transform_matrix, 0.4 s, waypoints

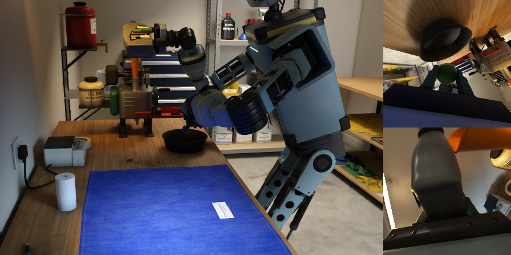R 613 -61 1231, 99 17 -2, 5 -38 -92, 55. L 386 45 920, 10 -83 -55, 79 -27 56, 41. Base. Camera 413 1581 1353, -2 -96 -29, -100 1 2
right matrix: 0.162 0.050 0.986 0.613 -0.911 -0.377 0.169 -0.061 0.380 -0.925 -0.016 1.231; gripper: 0.055
left matrix: 0.609 0.787 0.100 0.386 0.485 -0.270 -0.832 0.045 -0.627 0.555 -0.546 0.920; gripper: 0.041
base: 0.000 0.000 0.000

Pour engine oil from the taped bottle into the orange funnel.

right matrix: 0.161 0.053 0.986 0.612 -0.917 -0.361 0.169 -0.060 0.365 -0.931 -0.010 1.234; gripper: 0.050
left matrix: 0.610 0.786 0.100 0.385 0.485 -0.270 -0.832 0.045 -0.627 0.556 -0.546 0.921; gripper: 0.032
